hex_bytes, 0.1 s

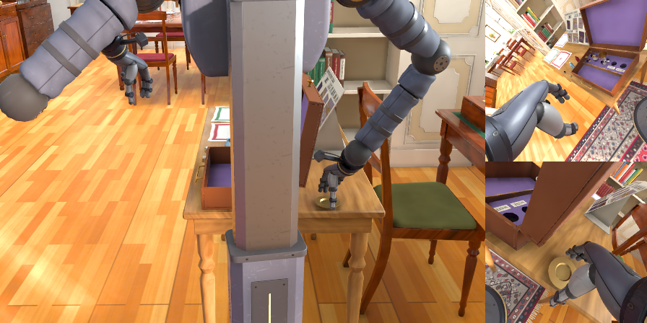R 250 709 1396, -15 99 1, -14 -3 99, 96, tips 15 -9 124, 21 102 125, 4 102 125, -13 103 122, -28 101 104. L -290 365 1341, 0 100 0, -38 0 -92, 52, tips 15 -13 125, 23 -81 126, 6 -80 125, -10 -40 66, -22 -39 59. Base. Camera 742, -1 39 92, 100 2 0

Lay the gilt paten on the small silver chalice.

7FC7FE81480080080001280080080080080080080080080080080080080080080080080080080080080074F800800800800800800800800800800800800800800800800800800
